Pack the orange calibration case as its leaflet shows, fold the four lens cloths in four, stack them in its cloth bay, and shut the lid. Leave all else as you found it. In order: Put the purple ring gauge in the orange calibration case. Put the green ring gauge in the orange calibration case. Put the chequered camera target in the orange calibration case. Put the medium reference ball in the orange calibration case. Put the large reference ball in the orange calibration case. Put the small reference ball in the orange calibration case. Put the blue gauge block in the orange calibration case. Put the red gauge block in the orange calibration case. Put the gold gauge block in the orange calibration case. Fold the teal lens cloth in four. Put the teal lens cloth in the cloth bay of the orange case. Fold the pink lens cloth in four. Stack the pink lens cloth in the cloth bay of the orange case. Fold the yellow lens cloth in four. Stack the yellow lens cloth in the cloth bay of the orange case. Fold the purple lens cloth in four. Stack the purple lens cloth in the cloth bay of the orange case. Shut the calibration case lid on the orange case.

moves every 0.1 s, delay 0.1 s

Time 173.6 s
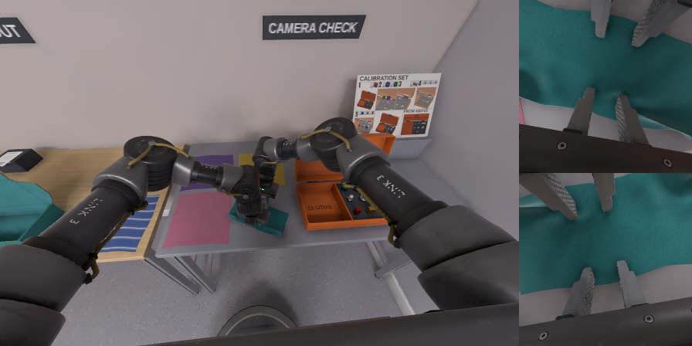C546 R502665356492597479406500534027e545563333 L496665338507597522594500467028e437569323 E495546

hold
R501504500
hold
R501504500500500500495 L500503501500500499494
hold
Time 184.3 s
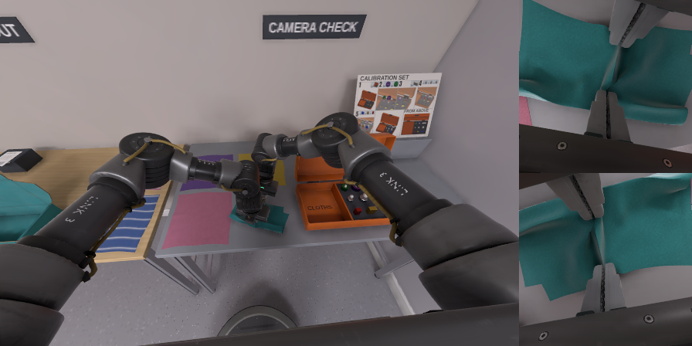C546 R502661355493597479405501531002e546560333 L496661338508598520595499468001e436566323 E495546

R500491500 L500491500
R500494500 L500494500
hold
R500499500 L500499500
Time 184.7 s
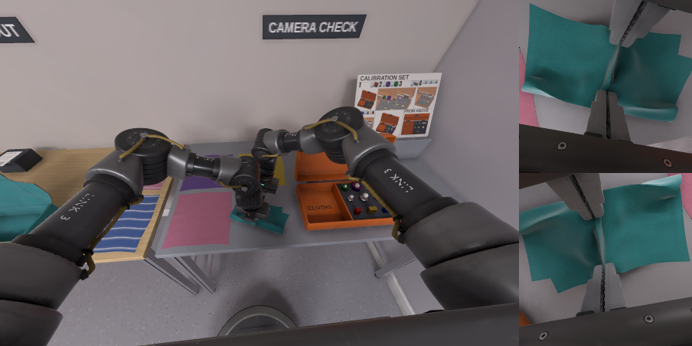C546 R502657355493597478405501531002e547557333 L496658338507598520595499468001e436564323 E495546

hold
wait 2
R500501500500500501500 L500501499
R500503500 L501503498501499501500
R500506500 L501506498
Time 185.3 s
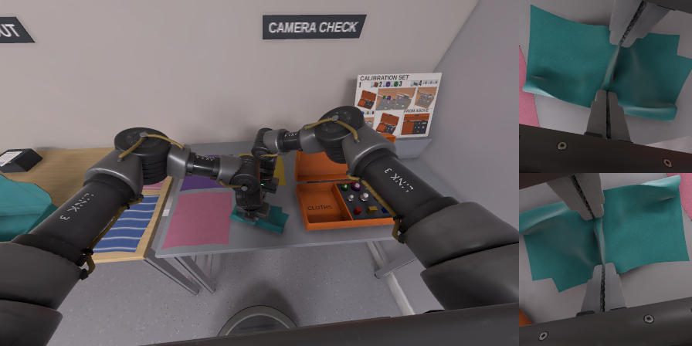C546 R502657356493597478405500531002e547557333 L496657338507598520595499468001e436564323 E495546

R500509500 L501508499
R500510500 L499510500
R500510500 L499510500
R500510500 L499510500
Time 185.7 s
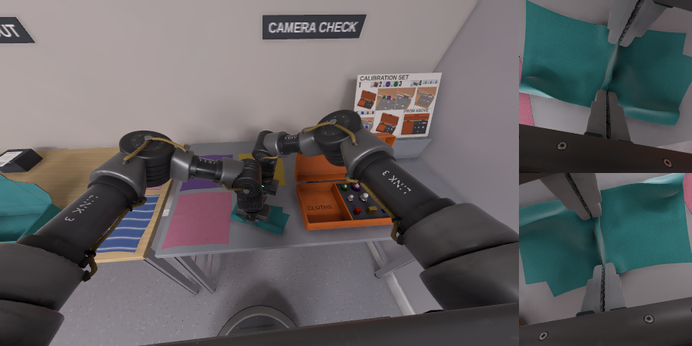C546 R502660355493597478405500531002e546560333 L496660338506598521595501469001e437566323 E495546

R500510500501500500500 L500509500
R500507500 L500508499
R500505501 L500505499
L500503499
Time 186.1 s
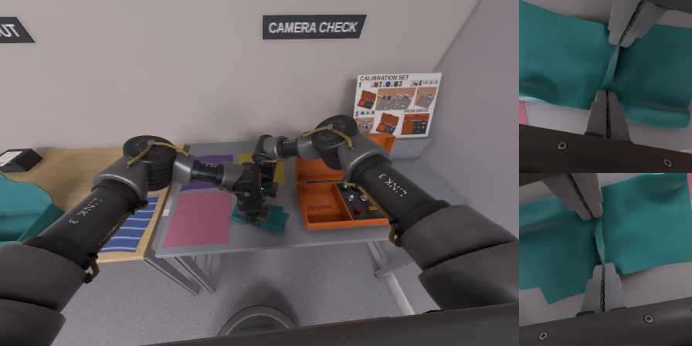C546 R502664355493597479405500531002e546563333 L496664338506597521595501469001e437569323 E495546

hold
hold
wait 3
R500501500 L500501500
R500502500
